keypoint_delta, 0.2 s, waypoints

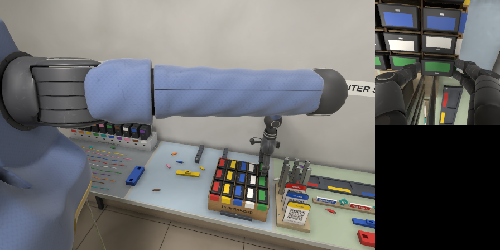R 368 798 924, 0 100 0, 26 0 96, 74, tips 0 -49 177, 15 48 178, -15 48 178. Base. Camera 923, -1 51 86, 100 1 0

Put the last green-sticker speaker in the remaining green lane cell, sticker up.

R500492500499500496501500505t500498500i500503500m500503500 B500500500
